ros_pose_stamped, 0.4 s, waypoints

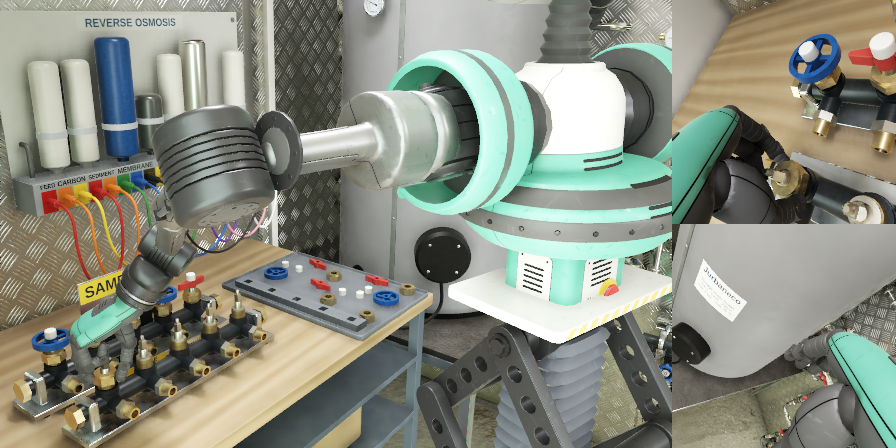R 264 -355 486, -1 0 -100, 88 -48 -1, 96, tips 15 -12 123, 21 106 124, 4 106 125, -13 107 122, -28 104 102. L 341 556 85, -1 0 -100, -40 -92 0, 14, tips 16 -26 124, 15 -67 125, 7 -44 69, -10 -40 60, -21 -40 55. Base. Camera -505 753 597, 77 -56 -32, -58 -81 1
right_pose: {position: {x: 0.2639, y: -0.3549, z: 0.4861}, orientation: {x: -0.859, y: -0.512, z: 0.004, w: 0.005}}
right_gripper: {position: 0.0960}
right_thumb: {thumb_x: 0.0150, thumb_y: -0.0120, thumb_z: 0.1231}
right_index: {index_x: 0.0211, index_y: 0.1057, index_z: 0.1242}
right_middle: {middle_x: 0.0040, middle_y: 0.1063, middle_z: 0.1253}
right_ring: {ring_x: -0.0125, ring_y: 0.1067, ring_z: 0.1216}
right_little: {little_x: -0.0282, little_y: 0.1044, little_z: 0.1022}
left_pose: {position: {x: 0.3413, y: 0.5557, z: 0.0846}, orientation: {x: 0.979, y: -0.202, z: -0.004, w: 0.000}}
left_gripper: {position: 0.0142}
left_thumb: {thumb_x: 0.0158, thumb_y: -0.0263, thumb_z: 0.1240}
left_index: {index_x: 0.0155, index_y: -0.0673, index_z: 0.1247}
left_middle: {middle_x: 0.0066, middle_y: -0.0436, middle_z: 0.0687}
left_ring: {ring_x: -0.0096, ring_y: -0.0401, ring_z: 0.0603}
left_little: {little_x: -0.0207, little_y: -0.0397, little_z: 0.0547}
base: {forward: 0.0000, left: 0.0000, turn_left: 0.000}

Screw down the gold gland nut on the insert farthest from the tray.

right_pose: {position: {x: 0.2644, y: -0.3548, z: 0.4860}, orientation: {x: -0.859, y: -0.512, z: 0.004, w: 0.004}}
left_pose: {position: {x: 0.3418, y: 0.5546, z: 0.0844}, orientation: {x: 0.834, y: -0.552, z: -0.003, w: 0.003}}
left_gripper: {position: 0.0000}
left_thumb: {thumb_x: 0.0163, thumb_y: -0.0434, thumb_z: 0.1191}
left_index: {index_x: 0.0176, index_y: -0.0514, index_z: 0.1199}
left_middle: {middle_x: 0.0066, middle_y: -0.0436, middle_z: 0.0638}
left_ring: {ring_x: -0.0096, ring_y: -0.0411, ring_z: 0.0573}
left_little: {little_x: -0.0211, little_y: -0.0406, little_z: 0.0514}
base: {forward: 0.0001, left: 0.0000, turn_left: 0.000}
